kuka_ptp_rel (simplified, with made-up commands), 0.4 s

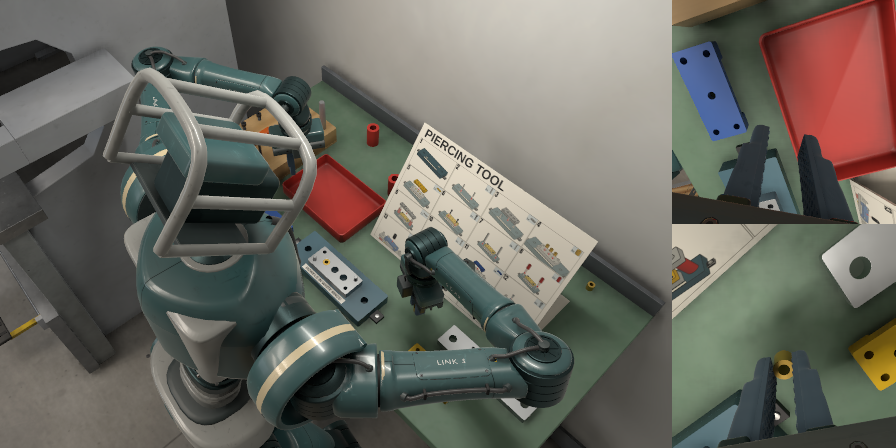R joints 92 38 -107 120 -98 76 -77, 364 -118 61, 2 0 -100, -34 -94 0, 14. L joints 94 71 -90 129 -88 91 -56, 346 273 152, 1 0 -100, 91 -41 1, 24. Torso joints 418. Base. Camera -116 -526 1160, 34 49 -80, 80 -59 -2

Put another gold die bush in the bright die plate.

R: PTP_REL {A1 2.52, A2 -7.70, A3 2.37, A4 1.69, A5 1.73, A6 3.71, A7 24.22}
R: GRIP(0.0)
L: PTP_REL {A1 0.36, A2 -0.01, A3 0.12, A4 -0.01, A5 0.38, A6 0.28, A7 0.01}
SET_torso({t1 -2.4})
